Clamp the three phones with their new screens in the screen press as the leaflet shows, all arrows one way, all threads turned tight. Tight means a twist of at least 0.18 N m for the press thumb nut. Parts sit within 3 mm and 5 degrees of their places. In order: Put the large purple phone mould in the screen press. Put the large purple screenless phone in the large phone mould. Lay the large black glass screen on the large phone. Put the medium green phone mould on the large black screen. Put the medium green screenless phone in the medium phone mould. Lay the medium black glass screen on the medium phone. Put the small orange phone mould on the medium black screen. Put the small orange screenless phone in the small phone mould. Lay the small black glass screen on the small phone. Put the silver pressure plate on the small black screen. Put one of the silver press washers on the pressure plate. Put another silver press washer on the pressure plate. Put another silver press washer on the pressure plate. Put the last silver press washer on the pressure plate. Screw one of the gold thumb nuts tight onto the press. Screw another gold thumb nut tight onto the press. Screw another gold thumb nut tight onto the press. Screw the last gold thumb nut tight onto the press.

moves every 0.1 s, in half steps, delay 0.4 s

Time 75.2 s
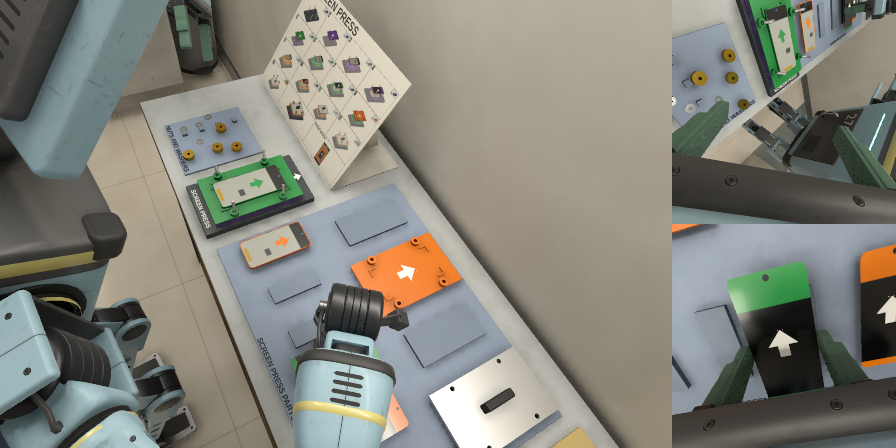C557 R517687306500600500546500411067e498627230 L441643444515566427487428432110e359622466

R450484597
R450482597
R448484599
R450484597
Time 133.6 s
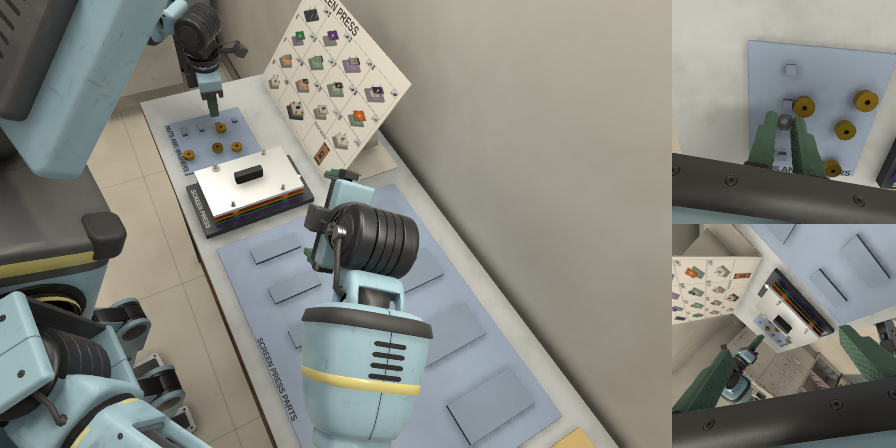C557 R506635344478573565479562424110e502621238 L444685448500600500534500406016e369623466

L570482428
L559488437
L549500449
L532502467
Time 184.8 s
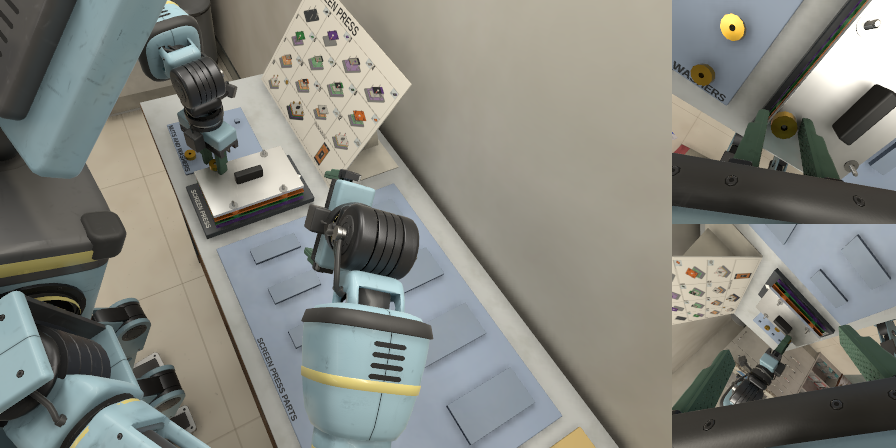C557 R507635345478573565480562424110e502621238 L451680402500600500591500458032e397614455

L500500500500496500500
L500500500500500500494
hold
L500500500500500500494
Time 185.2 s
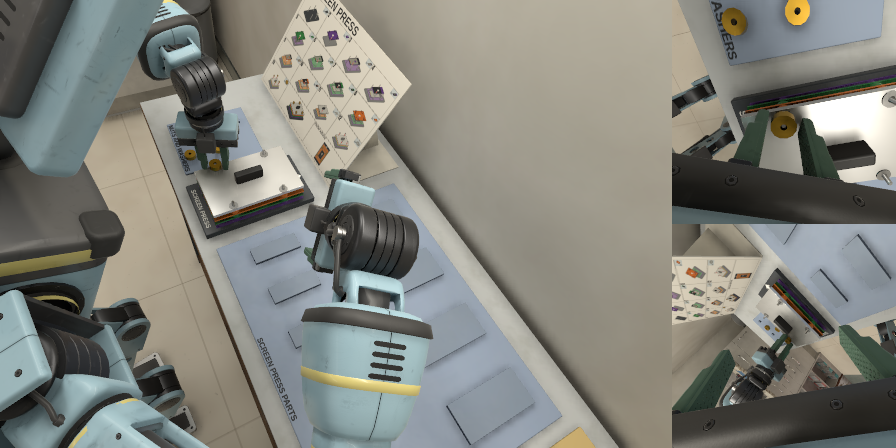C557 R507635345478573565480562424110e502620238 L451680402500600500600500507032e397613455

hold
L500500500500500500494
hold
L500500500500508500500
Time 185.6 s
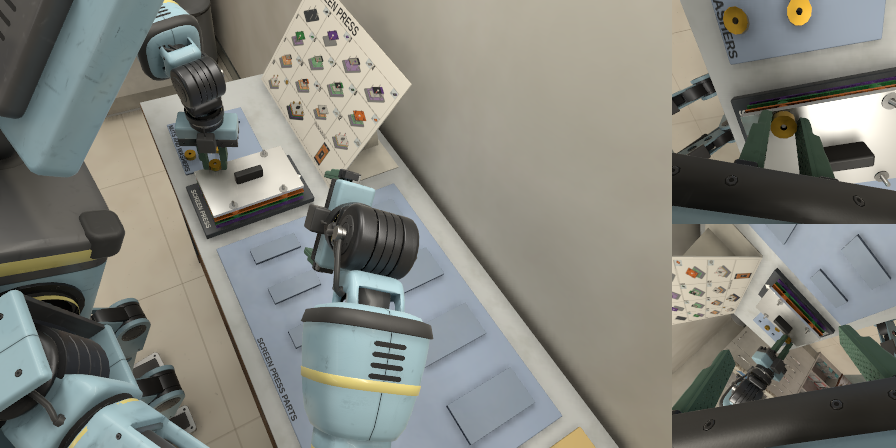C557 R506635345478573565480562424110e502620238 L451680402500600500600500507024e397614455

L500500500500546500500e498500501
Re501506502 L500500500500588500500
L500500500500610500500e498504501
L500500500500614500500
L500500500500612500500
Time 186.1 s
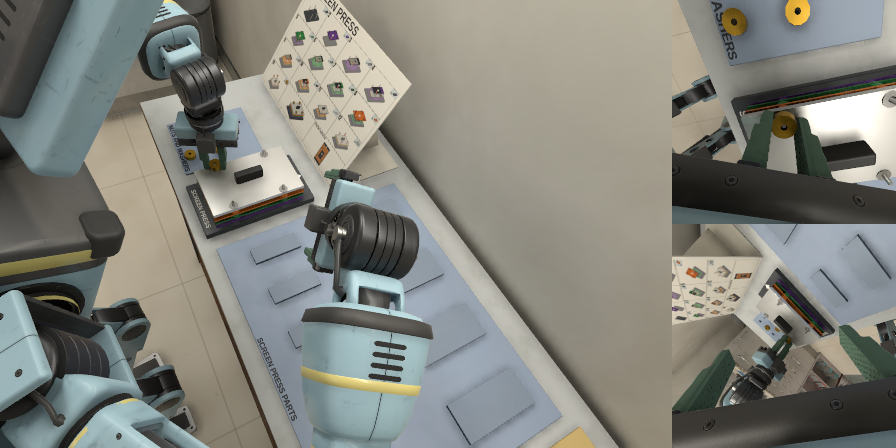C557 R507635345479573565480562424110e502620238 L451680402500600500600500501023e397614455

L500500500500612500500e500510503
L500500500500612500500
L500498500500614500500
L500498500502614499500e501504502
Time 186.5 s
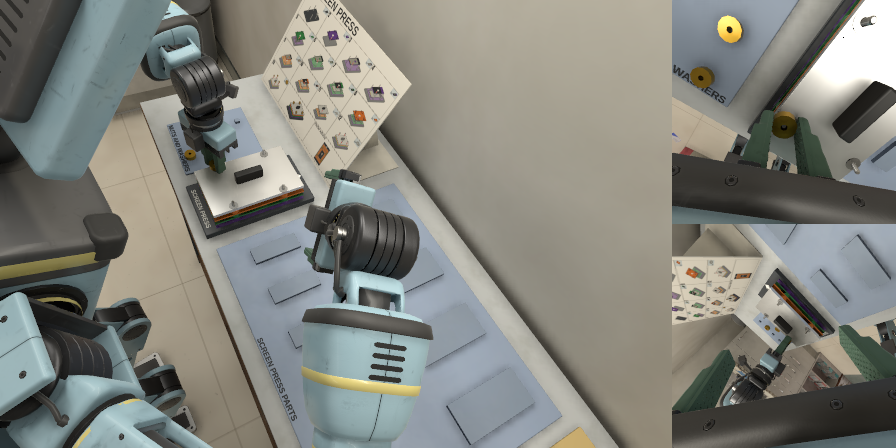C557 R507635344478573565479562424110e502621238 L451680402500600500571500429023e397615456

L500498500502614499500
L500498500502612499500
L500498500502614499500e500502500
L500498500502614499500
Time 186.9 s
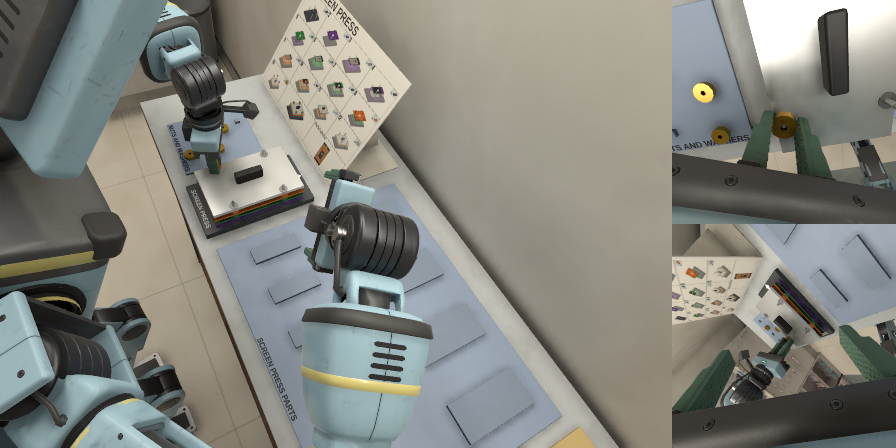C557 R507635345478573565480562424110e502621238 L451680402500600500495500400023e397618456

L500498500503612500500
L500498500503612500500
L500498500500614500500e502500499
L500498500500614500500
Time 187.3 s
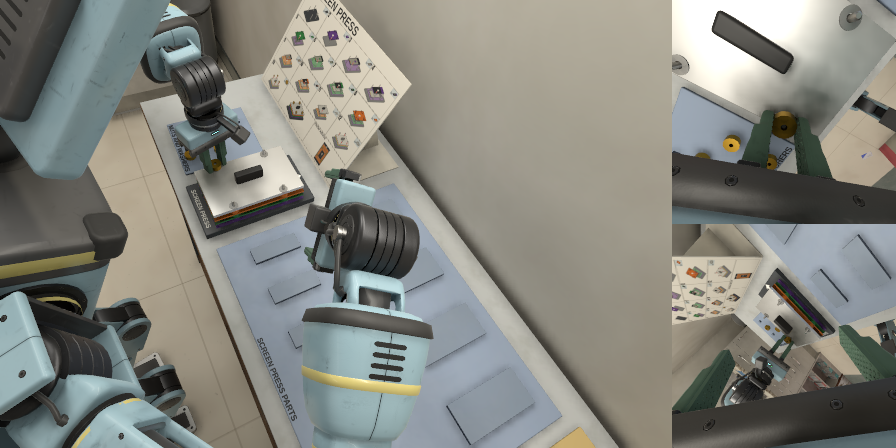C557 R507634345479573565480562424110e502621238 L451680402500600500416500445023e396619456

L500498500500614500500
L500498500500612500500
L500498500502612499500e500502500
L500498500502614499500
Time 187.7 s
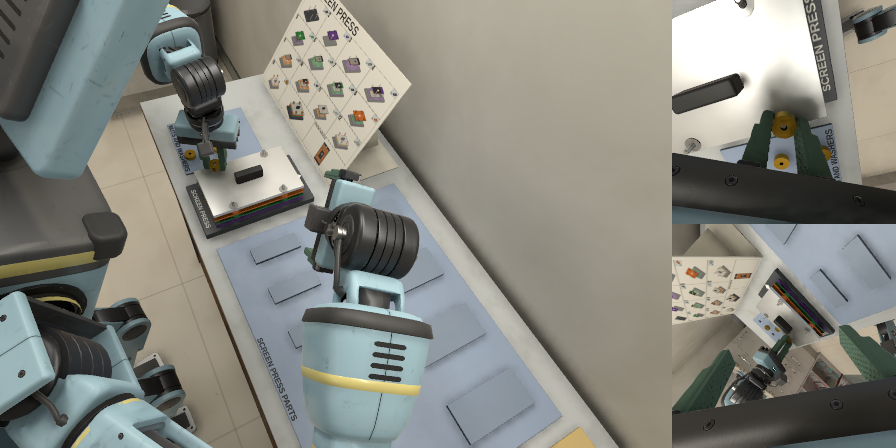C557 R506635345478573565480562424110e502621238 L451680402500600500403500526023e397620456

L500498500502614499500
L500498500500612500500e500502500
L500498500500612500500
L500498500500614500500
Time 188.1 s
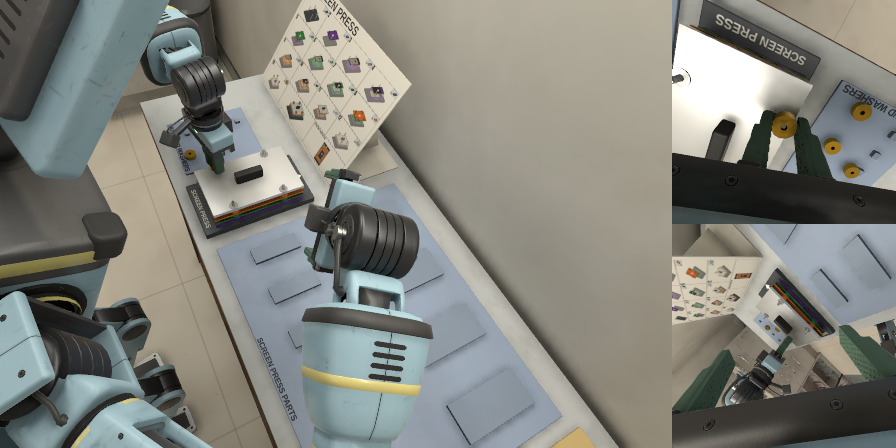C557 R507635345479573565480562424110e502621238 L451680402500600500454500589023e397622457

L500498500502606499500e500502500
L500498500502568499500
hold
hold
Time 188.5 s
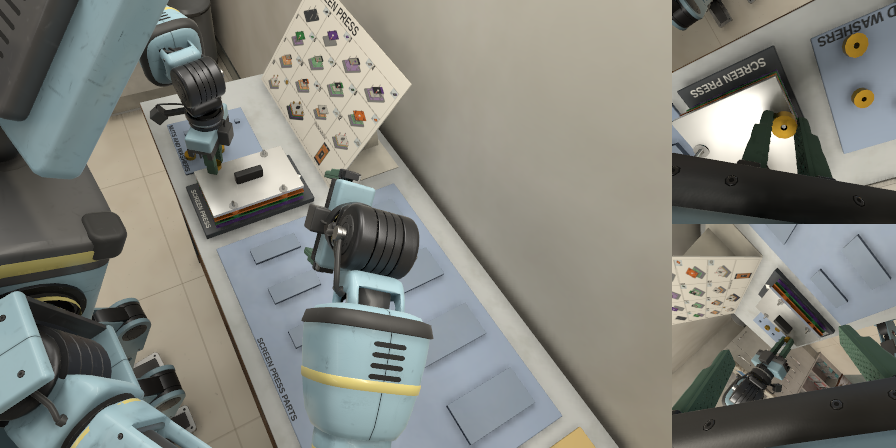C557 R507635345478573565480562424110e502621238 L451680402500600500535500594023e397624457

hold
L500498500500500500510
L500498500500500500509
hold
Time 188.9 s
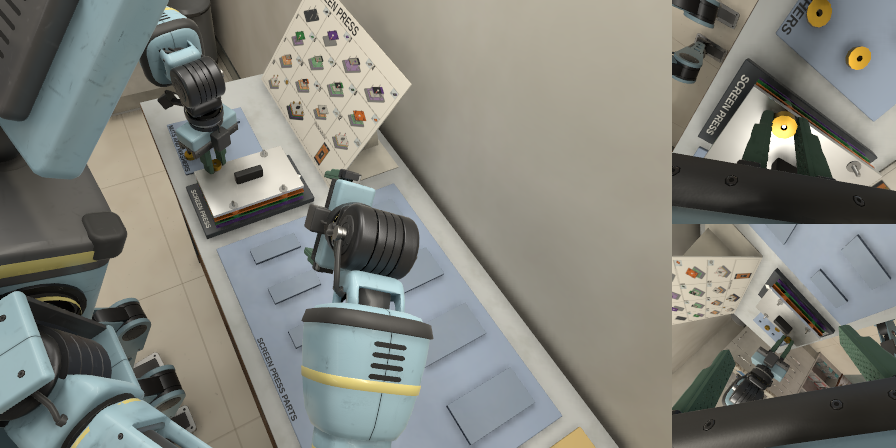C557 R507635345478573565480562424110e502621238 L451680402500600500561500579023e397624457

hold
L500500500500476500500
L500500500500434500500
L500500500500406500500e502496499
L500500500500396500500
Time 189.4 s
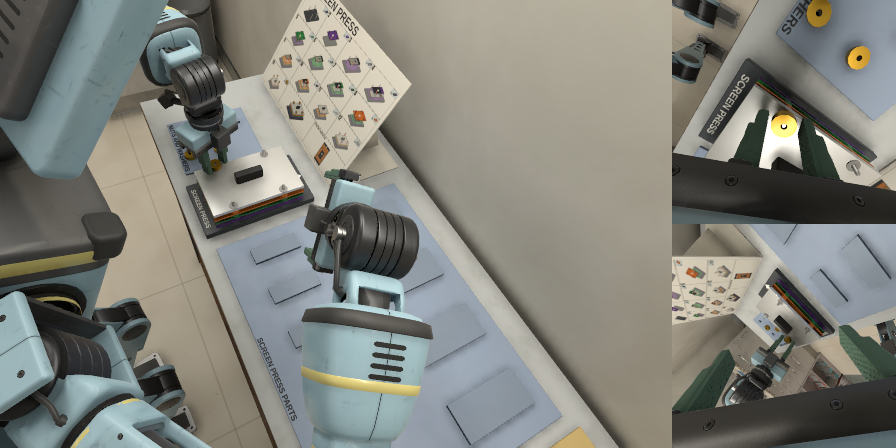C557 R507635345478573565480562424110e502621238 L451680402500600500561500579032e397624457

L500500500500394500500e500494500
L500500500500394500500
L500500500500394500500e500492500
L500500500500394500500
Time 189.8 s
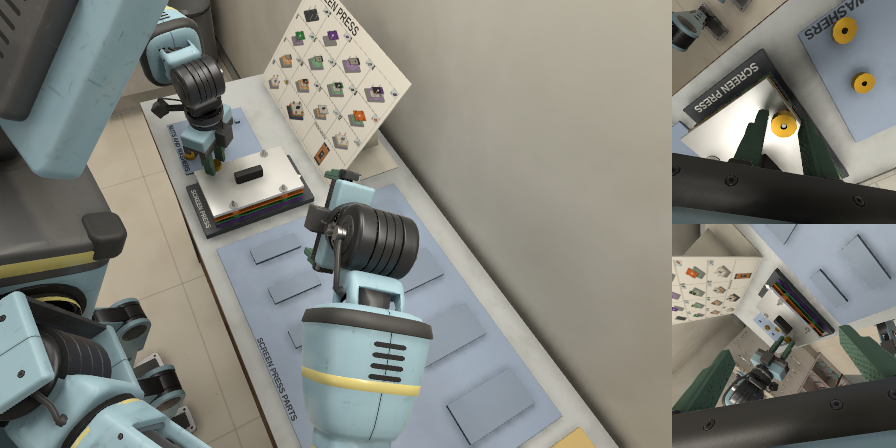C557 R507635345478573565480562424110e502621238 L451680402500600500525500597032e397623457

L500500500498394501500e499492498
Re499494498 L500498500499394498500
L500502500500394500500e500492500
Re501506502 L497506500498394501500
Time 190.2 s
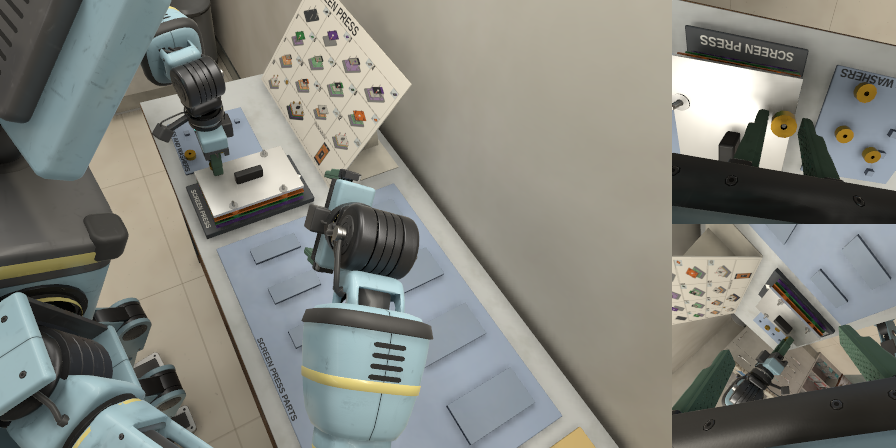C557 R507635345478573565479562424110e503622238 L452680402500600500441500580032e397622457

L503494500500394500500
L500496500500394500500
L497506500498394501500
L500500500500394500500
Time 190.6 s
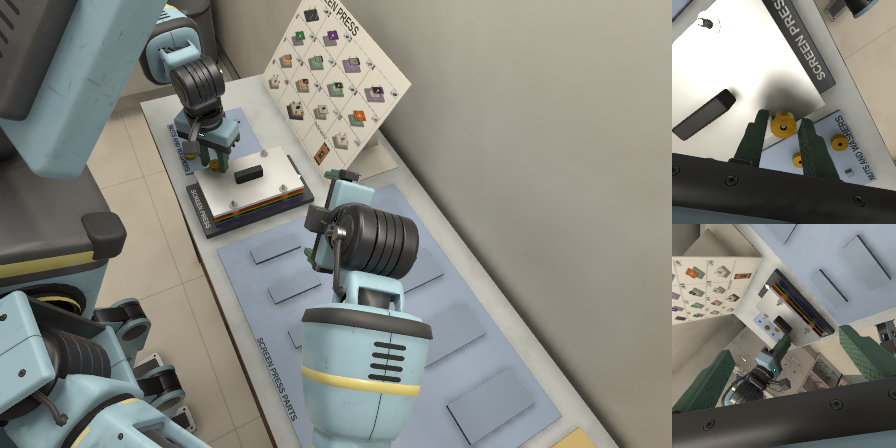C557 R507635345478573565479562424110e503622238 L451681402500600500401500515032e397620456

L500500500500394500500e502490499
L500500500500394500500
L500498500500394500500
L500498500500394500500
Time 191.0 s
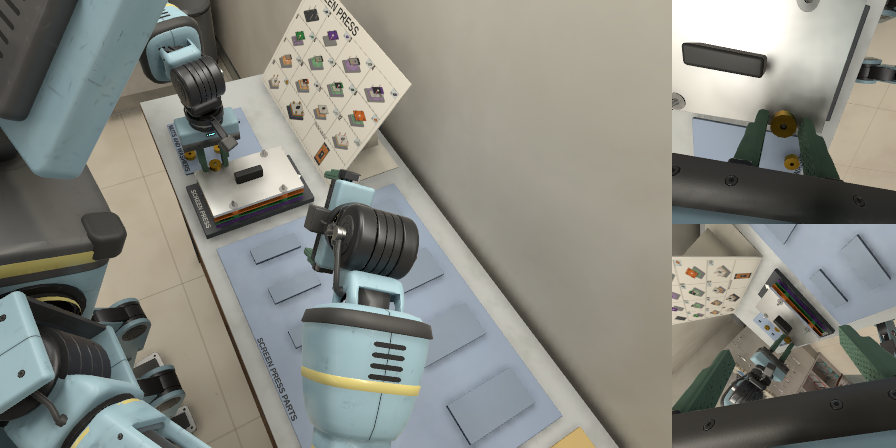C557 R507635345478573565480562424110e502621238 L451680402500600500420500440032e397619456

L500500500499394498500e499490498
L500500500499394498500
L500500500500394500500
L500502500498394501500e500488497
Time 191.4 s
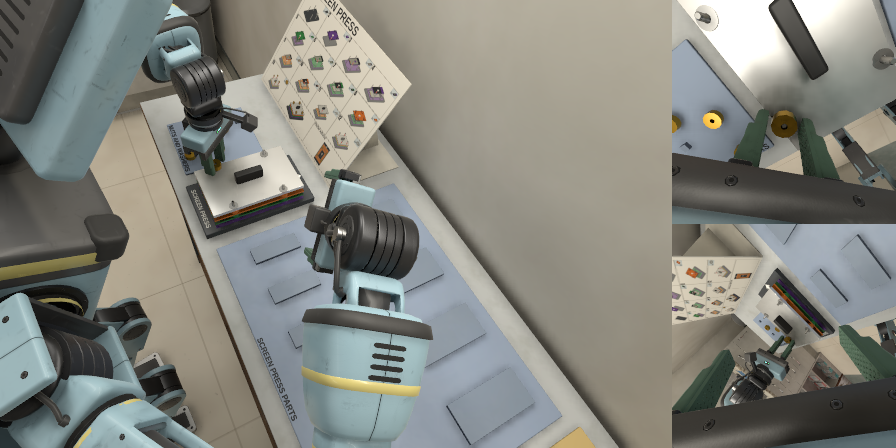C557 R507635344479573565479562424110e503622238 L451680402500600500476500403032e397618456

L502500499500394500500
L500498500500394500500
L500500500499394498500
L500500500499394498500e499492498
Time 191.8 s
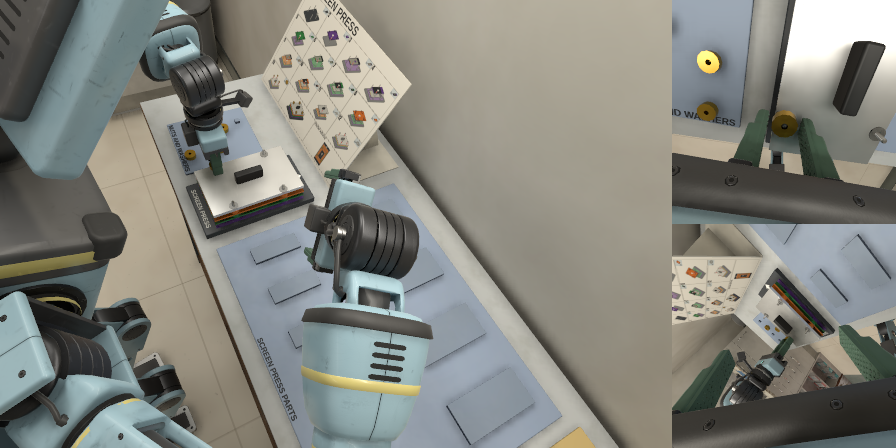C557 R506635345478573565480562424110e502621238 L451680402500600500560500420032e397615456

L500500500500418500500
L500500500500458500500
hold
hold
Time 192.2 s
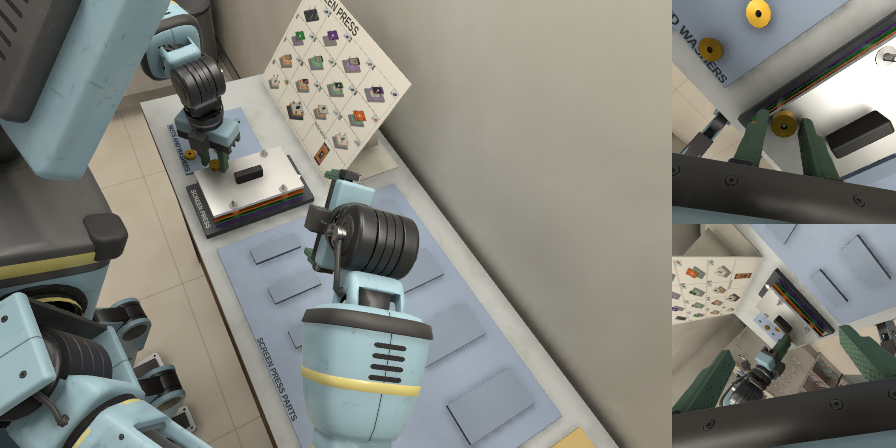C557 R507635344478573565480562424110e502621238 L451680402500600500597500476032e396614455

L500500500500500500494
hold
L500500500500500500494
hold
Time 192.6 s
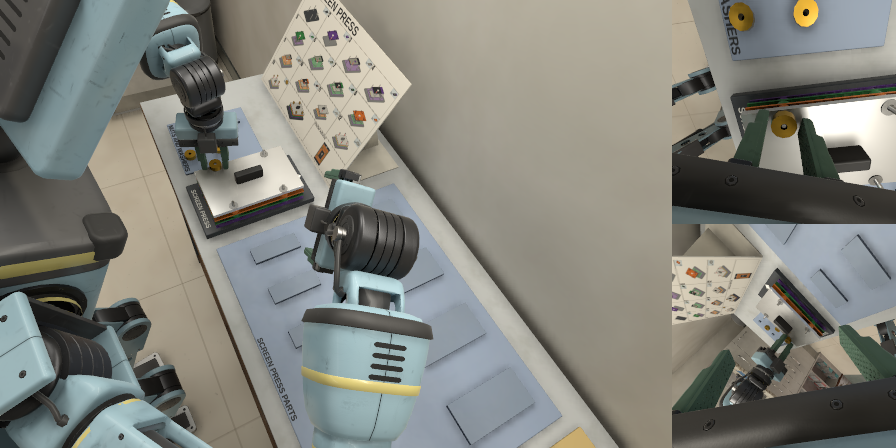C557 R507635344478573565480562424110e502621238 L451680402500600500599500514032e396613455

L500500500500502500494
hold
L500500500500522500500
L500500500500562500500e500500500
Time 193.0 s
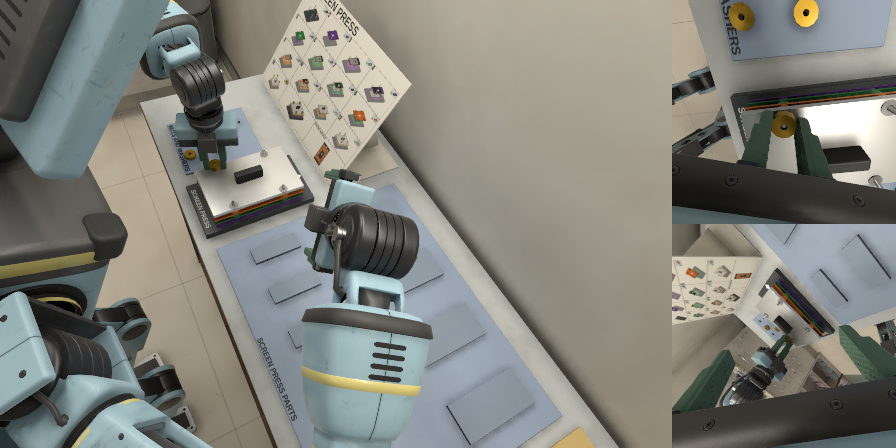C557 R507635345478573565480562424110e502621238 L451680402500600500599500514024e396613455

L500500500500592500500
L500500500500602500500
L500500500500602500500
L500500500501602502500e501506502
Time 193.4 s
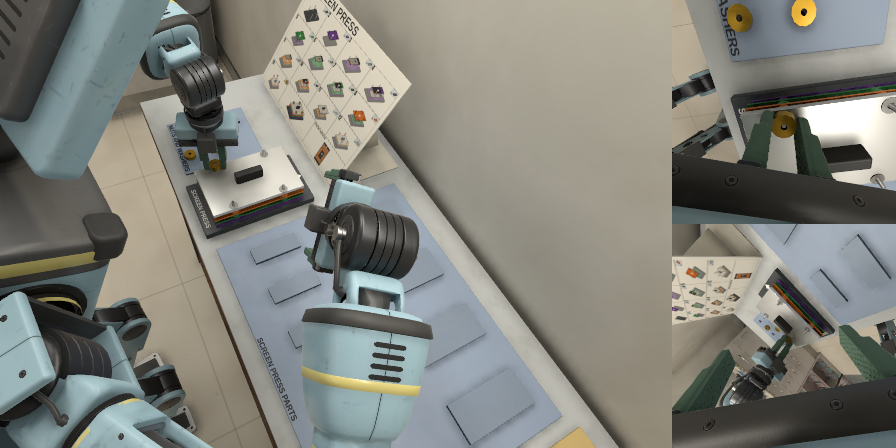C557 R507635345478573565480562424110e502621238 L451680402500600500600500507023e396614455

L500500500502604499500
L500500500502604499500
L500500500501602502500e501504502
L500500500501602502500
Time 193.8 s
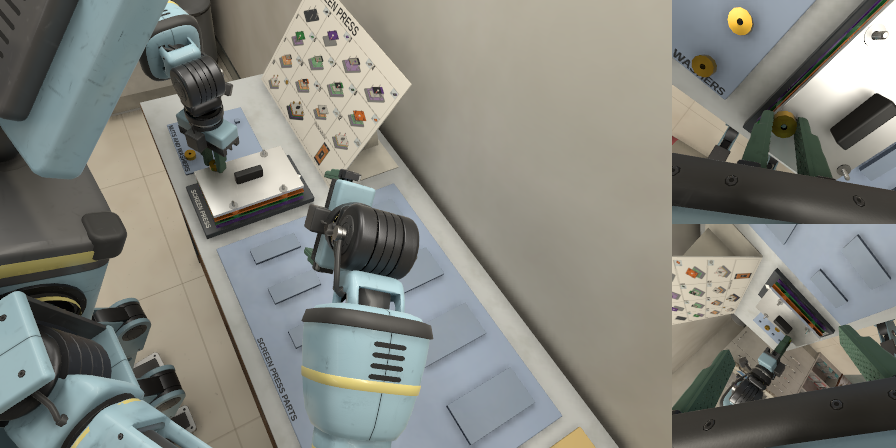C557 R507635345478573565480562424110e502621238 L451680402500600500580500440023e396616456

L500500500502602499500
L500500500502602499500e500502500
L500500500500602500500
L500500500501604502500
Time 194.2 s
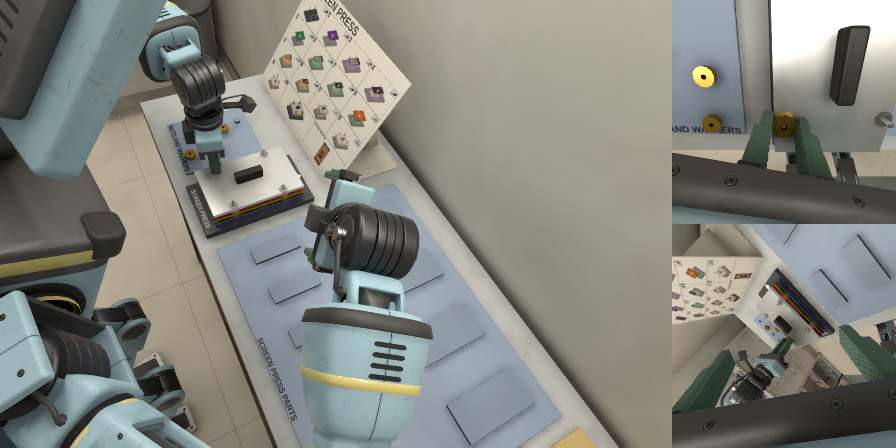C557 R507635345478573565480562424110e502621238 L451680402500600500517500401023e397617456

L500498500503604500500
L500498500502602499500e500502500
L500498500500602500500
L500498500500604500500
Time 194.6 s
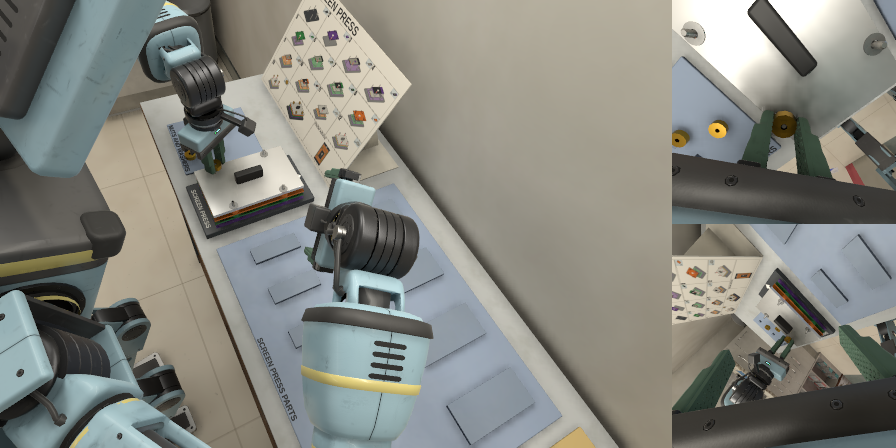C557 R506634345479573565480562424110e502620238 L451680402500600500445500417023e396618456

L500498500500602500500e498502501
L500498500502602499500
L500498500502598499500
L500498500500590500500
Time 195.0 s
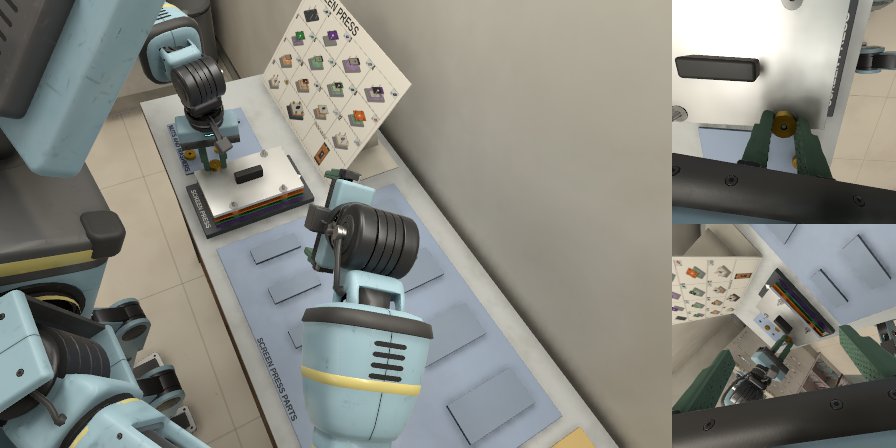C557 R507635345479573565480562424110e502620238 L451680402500600500401500487023e397621456

L500498500500580500500
L500498500500570500500e498496501
L500498500500558500500
L500498500500548500500
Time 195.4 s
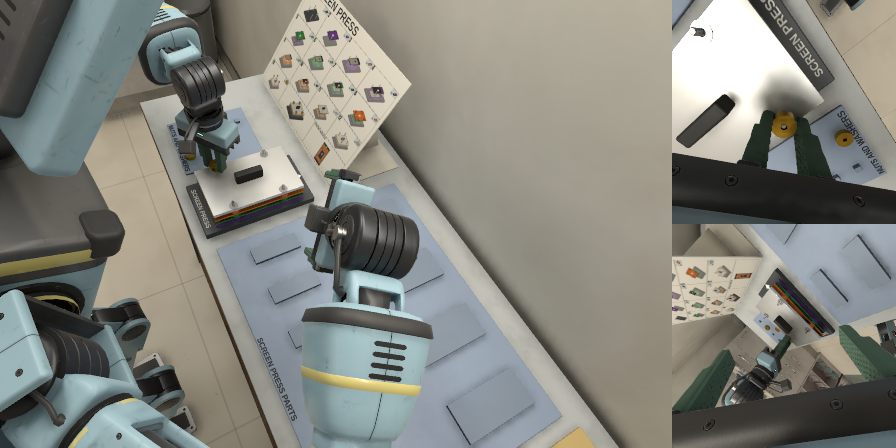C557 R507635345478573565480562424110e502620238 L451680402500600500413500550023e397621456

L500498500500534500500
L500500500500518500504
hold
hold
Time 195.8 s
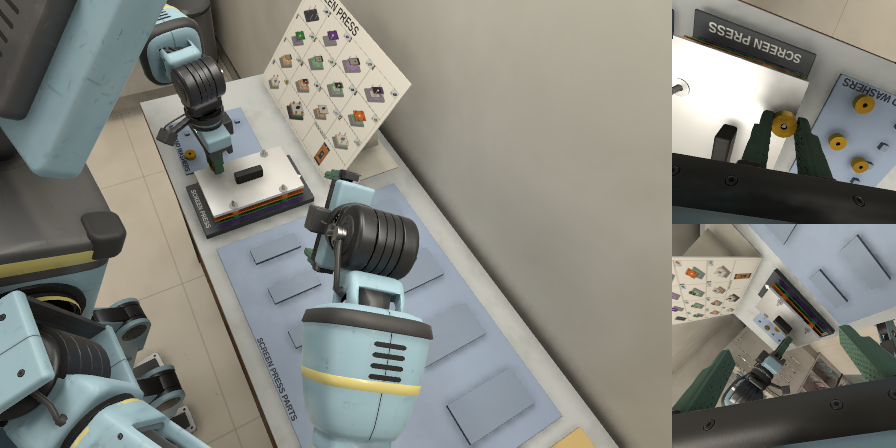C557 R507635344478573565479562424110e502621238 L451680402500600500452500588024e397622457

hold
hold
hold
hold
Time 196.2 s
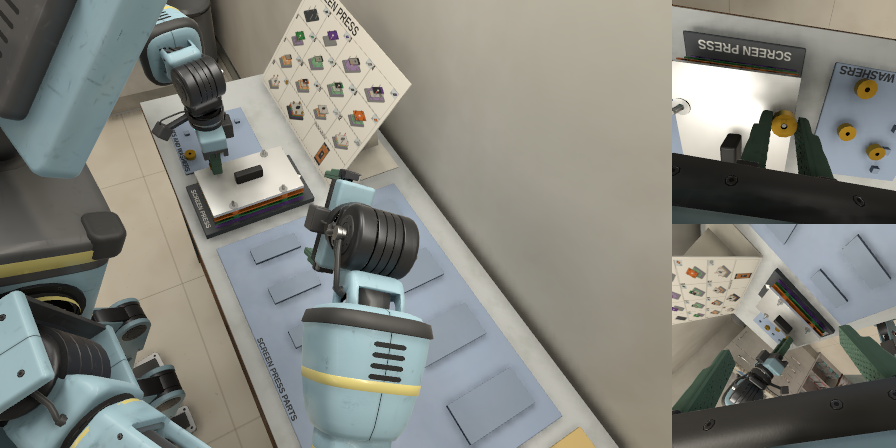C557 R507635344478573565480562424110e502621238 L452680402500600500462500593025e397622457

hold
L498502501
hold
hold
L500502500500500500512
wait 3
L500496500
L498490501500498500500
L498480504500492500500
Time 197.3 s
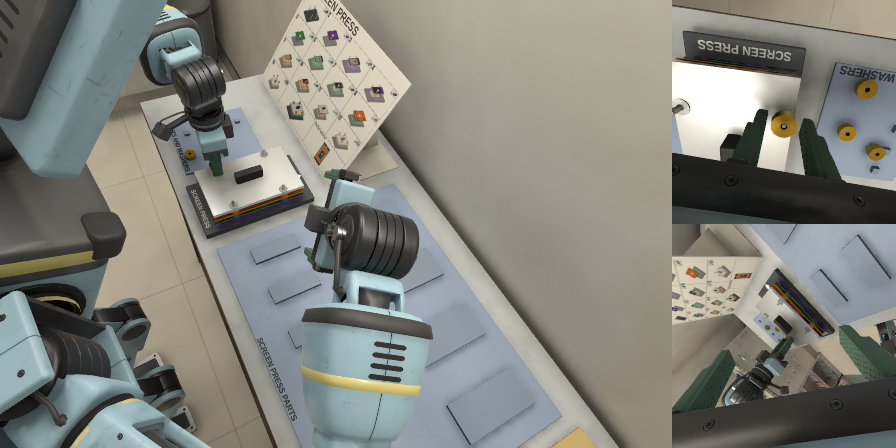C557 R506635345478573565480562424110e502621238 L451681402500600500462500593037e397622457

L500474506500486500500
L499476508500480500500
L498486513500472500500
L498496515500466500500
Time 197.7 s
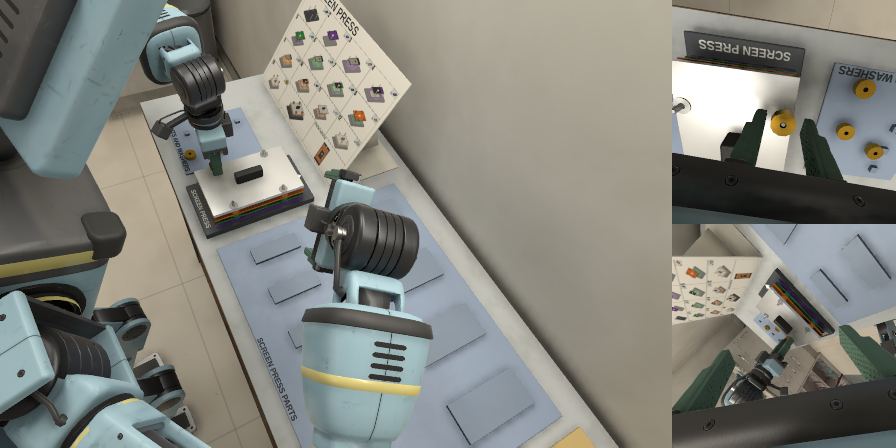C557 R507635345478573565480562424110e502621238 L451679402500600500461500592037e397622457

L498502515500464500500
L498506515500464500500e487494506
L497506518500462500500
L497504518500462500500
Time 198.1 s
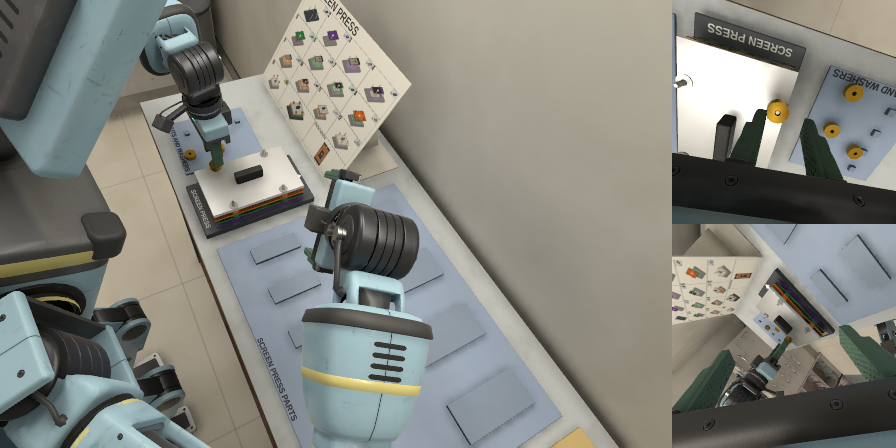C557 R507635345478573565480562424110e502621238 L451675405500600500443500582037e394620458

L498504515500464500500
L498508515500464500500
L499508517500462500500
L497506518500462500500
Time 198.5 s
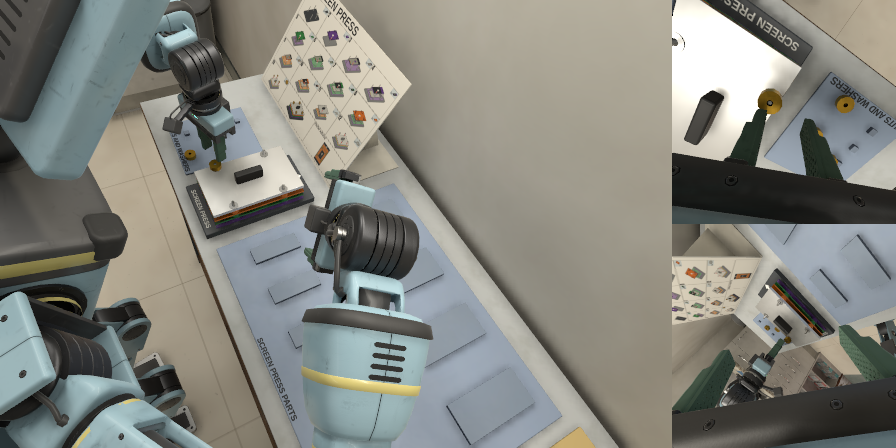C557 R507635344478573565479562424110e502621238 L450676409500600500422500563037e392619459

L497506518500462500500
L498506515500464500500
L498506515500464500500e491496502
L499506517500462500500
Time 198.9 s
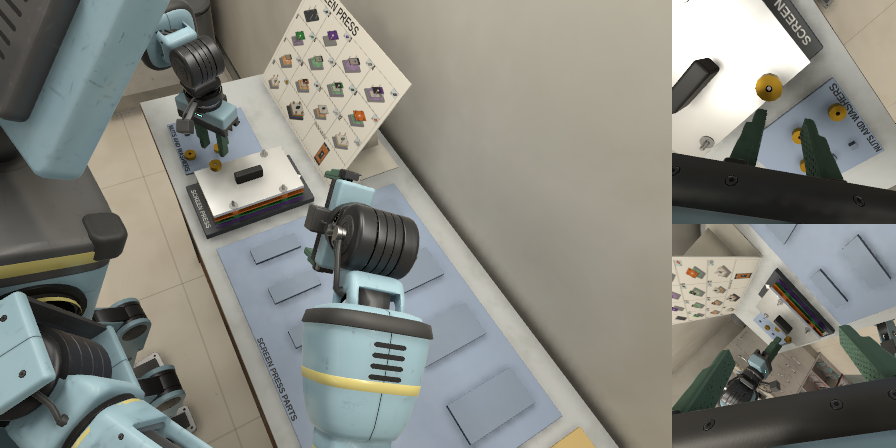C557 R507635345479573565480562424110e502621238 L450677412500600500409500542037e390620460

L497504518500462500500
L496506517500462500500
L498506515500464500500
L498506515500464500500
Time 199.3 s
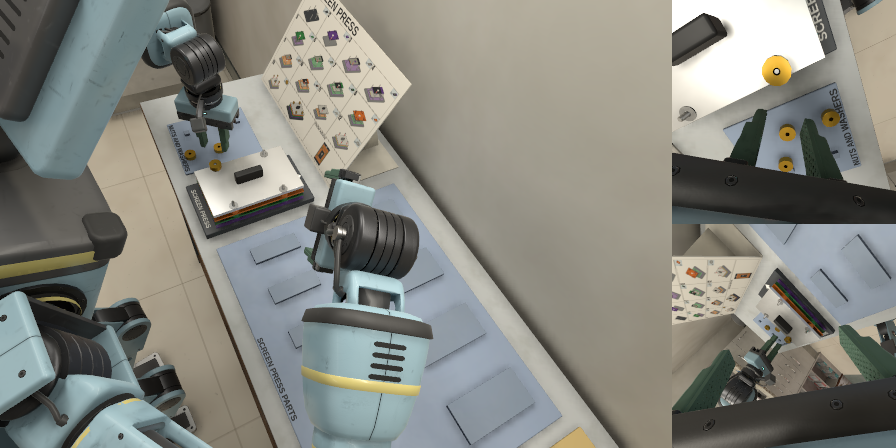C557 R507635345479573565480562424110e502621238 L450679416500600500401500512037e387620461

L499506517500462500500
L497506518500462500500e491498502
L497506518500464500500e491498502
L498504515500464500500e491498502
